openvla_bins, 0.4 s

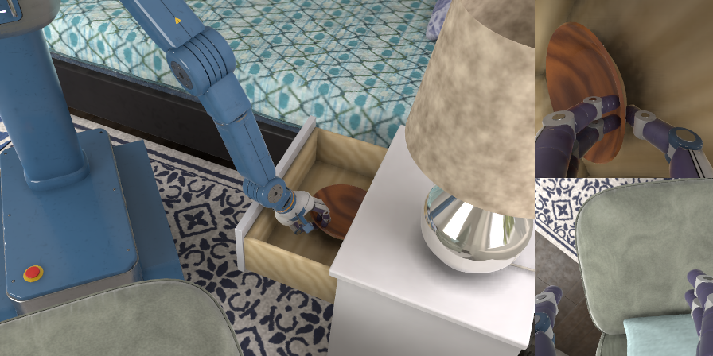R -560 229 764, 1 69 72, 94 -24 23, 126, tips 0 -75 146, 12 74 147, -12 74 147. L 120 110 1402, 54 38 75, -73 65 19, 1, tips 0 7 145, 12 -12 146, -12 -10 146. Camera 1459, -1 -69 -72

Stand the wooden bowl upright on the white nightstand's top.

128 128 128 128 128 128 255 128 128 128 128 128 128 128 128 128 120 99 102 129 131 128 0 128 127 128 128 130 127 128 130 127
